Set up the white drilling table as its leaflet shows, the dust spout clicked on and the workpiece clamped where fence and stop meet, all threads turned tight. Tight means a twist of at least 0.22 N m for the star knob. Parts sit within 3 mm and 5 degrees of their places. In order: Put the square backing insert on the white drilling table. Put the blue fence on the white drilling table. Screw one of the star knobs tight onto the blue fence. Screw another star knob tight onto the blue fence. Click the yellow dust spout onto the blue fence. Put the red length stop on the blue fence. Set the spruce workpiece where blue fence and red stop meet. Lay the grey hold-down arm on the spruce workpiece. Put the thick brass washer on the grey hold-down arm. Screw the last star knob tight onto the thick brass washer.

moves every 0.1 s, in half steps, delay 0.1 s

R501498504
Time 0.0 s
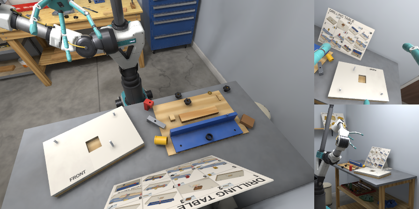C553 R431563363529550418404510472175t500404700i583548700m417548700e326555419

B500503500
B500510500
B500520500
B500530500
B500539500
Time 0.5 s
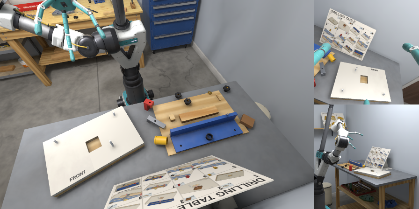C553 R437564365529550418405511472175t500404700i583548700m417548700e334554422

B500547500
B500553500
B500558500
B500562500
B500565500
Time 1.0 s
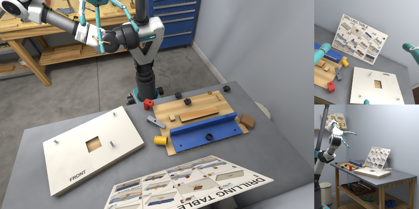C553 R466563377529550418404510472175t500404700i583548700m417548700e362553434

B500567500
B501568500
B501567500
B500563500
B500559500
